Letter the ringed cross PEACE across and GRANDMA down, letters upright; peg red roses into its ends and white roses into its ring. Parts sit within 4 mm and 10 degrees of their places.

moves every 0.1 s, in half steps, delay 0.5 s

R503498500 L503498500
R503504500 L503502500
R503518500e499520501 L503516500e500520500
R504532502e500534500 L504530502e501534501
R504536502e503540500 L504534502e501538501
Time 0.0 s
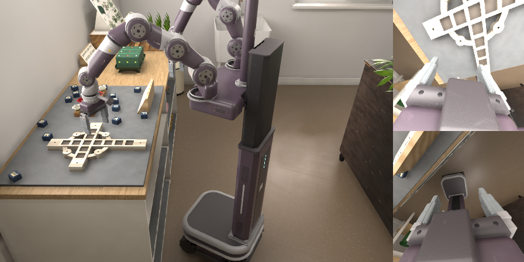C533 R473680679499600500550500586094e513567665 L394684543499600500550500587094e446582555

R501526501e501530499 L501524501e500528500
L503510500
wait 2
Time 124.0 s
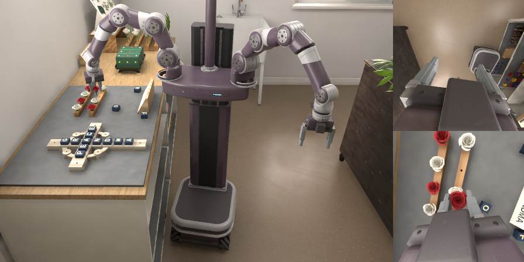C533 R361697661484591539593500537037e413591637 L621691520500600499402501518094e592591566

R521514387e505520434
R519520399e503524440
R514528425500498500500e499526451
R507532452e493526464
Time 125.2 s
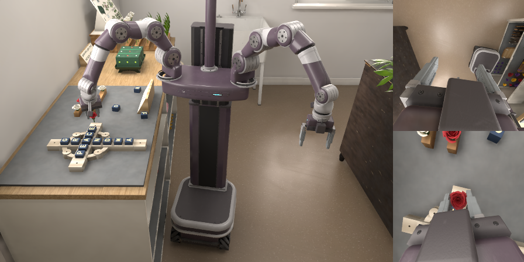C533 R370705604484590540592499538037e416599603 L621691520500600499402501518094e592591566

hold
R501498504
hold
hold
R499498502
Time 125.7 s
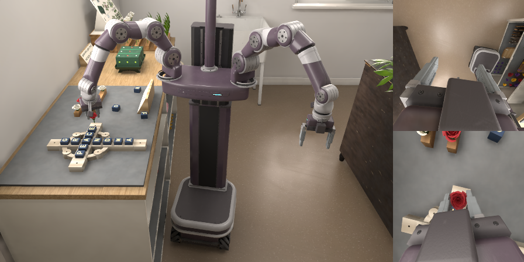C533 R370705604484590540592499538037e416599603 L621691520500600499402500518094e592591566

hold
R499504502498502499500
R501512503
R501514503
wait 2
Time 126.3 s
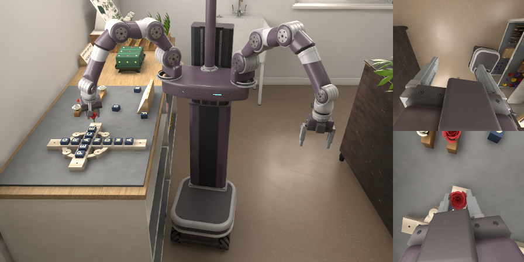C533 R370705604484590540592499538037e416599604 L621691520500600499402500518094e592591566

hold
hold
hold
hold
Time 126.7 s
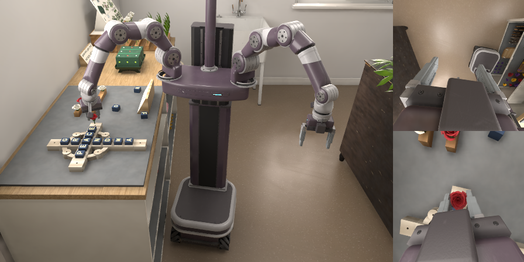C533 R370708604485591539593499537037e415600603 L621691520500600499402500518094e592591566

R502504501497500501500
R502510501
R501510504
R498508506
R499508504
R499508502
hold
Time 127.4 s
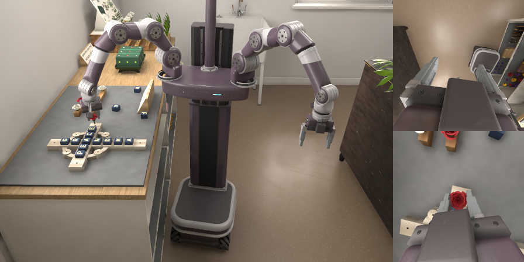C533 R370708604484591539593500537037e415601603 L621691520500600499402500518094e592591566

R501500503
hold
hold
R500508500
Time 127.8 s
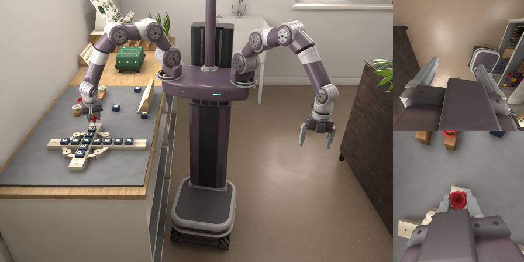C533 R370710604484591538593500537037e414602603 L621691520500600499402500518094e592591566

R500516500
R500520500
R501516503500500500519
R501510503
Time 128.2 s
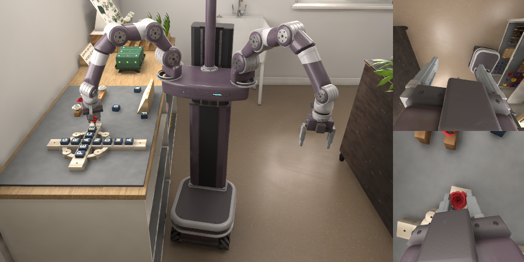C533 R370711605484591538593500537037e414603603 L621691520500600499402500518094e592591566

hold
hold
R501494503
R501472503
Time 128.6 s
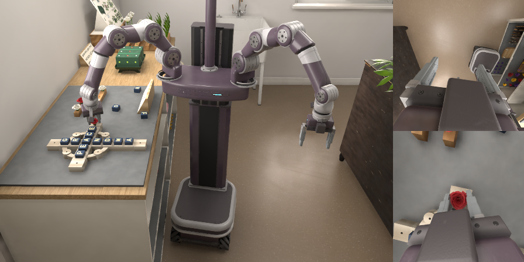C533 R370714604484591538593500537040e413605603 L621691520500600499402500518094e592591566

R499448504
R494440517498496499500
R489444534498492499500
R479462565499486497500
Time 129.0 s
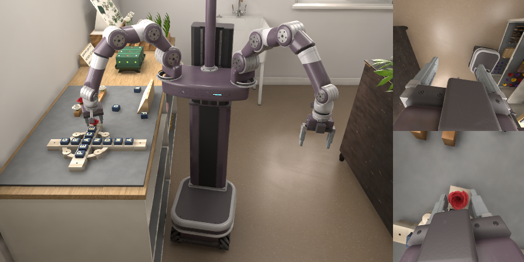C533 R370715604484591538593500537056e413606602 L621691520500600499402500518094e592591566

R469480595497480495500
R462494614496476494500
R460500622497474497500
R459500625496472499500
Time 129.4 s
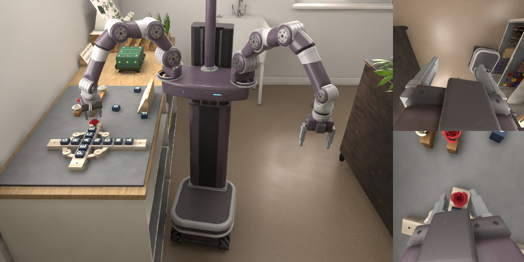C533 R369705607483591537592501539056e415599605 L621691520500600500402500518094e592591566

R459500623497472497500
R457498623499472497500
R457498623498472499500
R457500625498472499500
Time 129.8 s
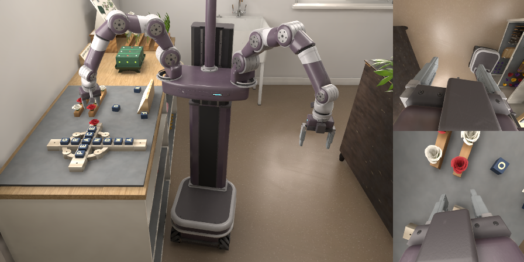C533 R362701627481593532585499553056e414593618 L621691520500600499402500518094e592591566

R456500627500472500500
R456500627499472502500
R456502627499472502500
R457502623499474502500
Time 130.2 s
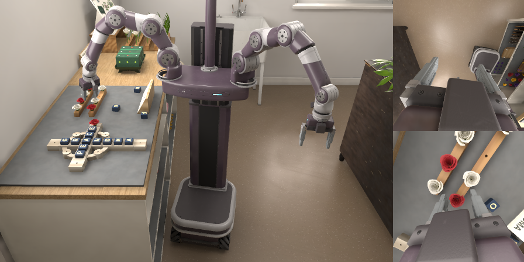C533 R353701653477594526572499569056e410593635 L621691520500600499402500518094e592591566

R462504614501476503500
R469506593501480503500
R476510568501484503500
R486510535
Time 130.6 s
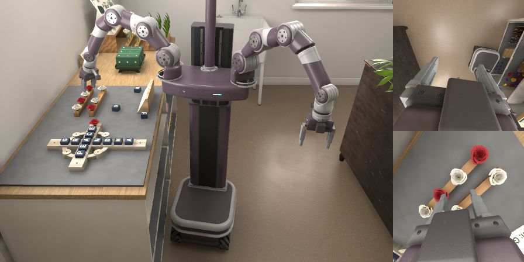C533 R345702680473594519556500583056e405595652 L621691520500600499402500518094e592591566

R497508509
R500504500
hold
hold
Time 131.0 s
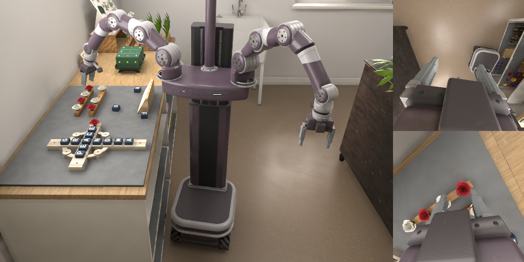C533 R337703702470594514542500591056e403604667 L621691520500600499402500518094e592591566

hold
hold
hold
R503500497
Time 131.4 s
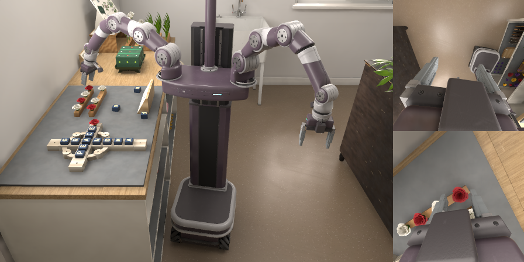C533 R336705705469594514540500592056e402608670 L621691520500600499402500518094e592591566

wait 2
R501498498
hold
R502500501
R501516503
R503534505
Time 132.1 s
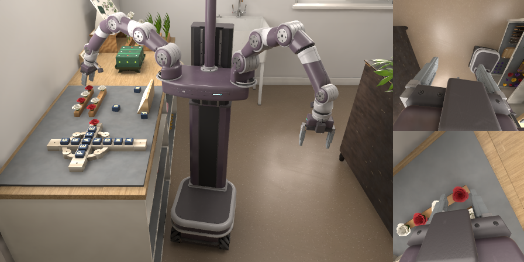C533 R336705704469594514540500592056e402608670 L621691520500600499402501518094e592591566

R501546504
R501546503500498500497
R502530501500498500496
R503512499
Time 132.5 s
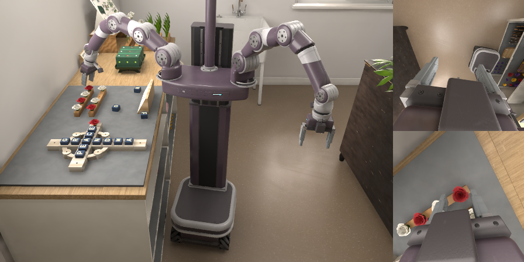C533 R336705704468594514540500592056e402608670 L621691520500600499402501518094e592591566

R501500498499500502497
hold
hold
R502498501500500500497
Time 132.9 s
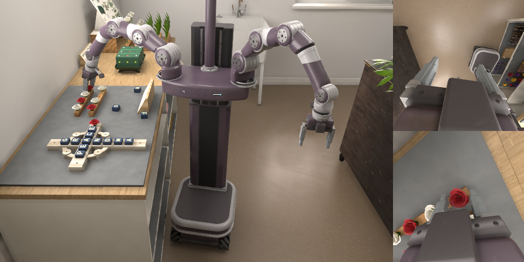C533 R337715705469594513539500592052e400614672 L620691520500600499402501518094e592591566

hold
R500498500500500500497
hold
R500498500500500500497
